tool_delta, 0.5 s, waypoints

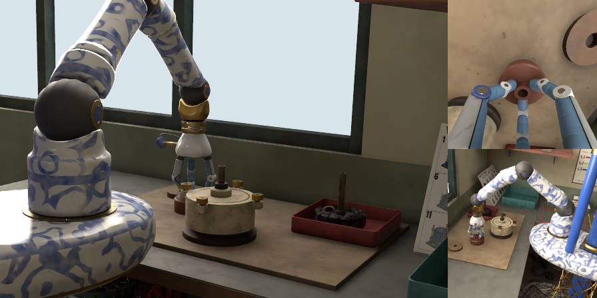R -65 412 1593, 0 100 0, 78 0 62, 26, tips 0 -20 147, 18 11 147, -19 12 147. Base. Camera 473, 1 19 98, 100 -3 0

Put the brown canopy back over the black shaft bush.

R490497453500500500481t500522488i475485484m526484483 B500500500
